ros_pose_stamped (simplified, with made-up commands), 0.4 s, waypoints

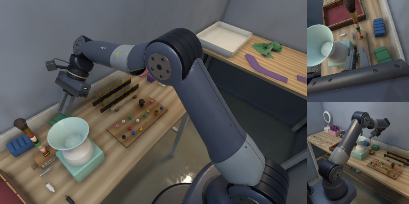R 667 111 187, 0 67 -75, 100 0 0, 12. Base. Camera 225 267 659, 33 -59 -73, -82 -56 8
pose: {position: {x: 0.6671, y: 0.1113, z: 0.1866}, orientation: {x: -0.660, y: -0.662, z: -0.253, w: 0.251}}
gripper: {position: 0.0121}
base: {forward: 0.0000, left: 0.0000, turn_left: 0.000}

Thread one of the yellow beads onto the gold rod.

pose: {position: {x: 0.6673, y: 0.1113, z: 0.1569}, orientation: {x: -0.660, y: -0.662, z: -0.253, w: 0.251}}
gripper: {position: 0.0073}
base: {forward: 0.0003, left: -0.0003, turn_left: 0.001}
